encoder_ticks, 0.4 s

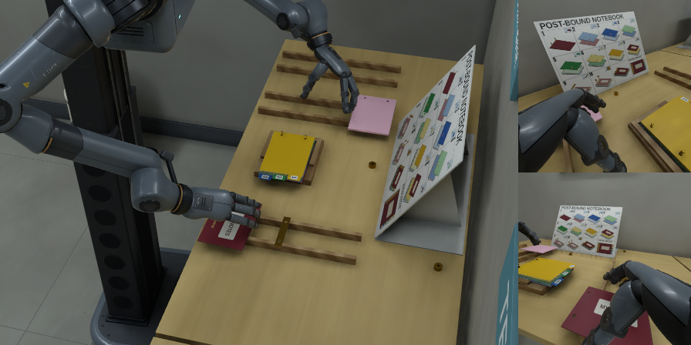R joints -54 46 -21 123 33 2 25, 251 -231 53, 19 55 -81, 98 -12 15, 96, tips 17 -16 120, 29 105 124, 6 109 123, -18 109 119. L joints -9 46 -31 118 45 -41 27, 422 147 86, -18 -45 -88, -96 27 5, 96, tips 17 12 122, 29 -105 124, 6 -107 125, -18 -106 121. Torso joints 850. Base. Camera 552 -1443 1288, -14 73 -67, 98 17 -2
1432,2567,1804,3442,2429,2071,2327,96,17,-16,120,29,105,124,6,109,123,-18,109,119,1943,2577,1699,3392,2560,1576,2352,96,17,12,122,29,-105,124,6,-107,125,-18,-106,121,850,0,0,2048

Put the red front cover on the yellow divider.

1469,2559,1777,3393,2433,2089,2320,96,17,-16,120,29,109,122,6,110,123,-18,110,119,1943,2577,1699,3393,2560,1576,2352,96,17,13,122,29,-105,124,6,-107,124,-18,-107,121,850,0,0,2048
